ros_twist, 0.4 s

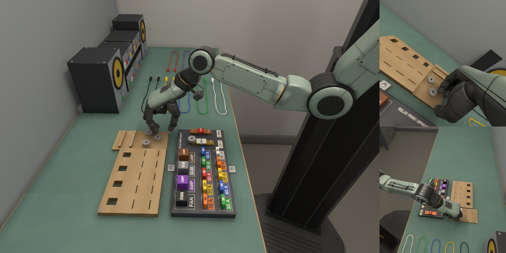R 188 -590 45, 0 0 -100, 38 -93 0, 30, tips 19 32 149, 31 81 150, 8 81 150, -13 49 80. Base. Camera 692 -286 525, -72 -29 -63, -39 92 2

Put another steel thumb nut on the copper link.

twist: {linear: {x: 0.027, y: -0.002, z: 0.057}, angular: {x: 0.00, y: 0.00, z: 0.61}}
gripper: {position: 0.030}
thumb: {thumb_x: 0.000, thumb_y: 0.000, thumb_z: 0.000}
index: {index_x: 0.000, index_y: 0.000, index_z: 0.000}
middle: {middle_x: 0.000, middle_y: 0.000, middle_z: 0.000}
ring: {ring_x: 0.000, ring_y: 0.000, ring_z: 0.000}
cmd_vel: {linear: {x: 0.000, y: 0.000}, angular: {z: 0.000}}
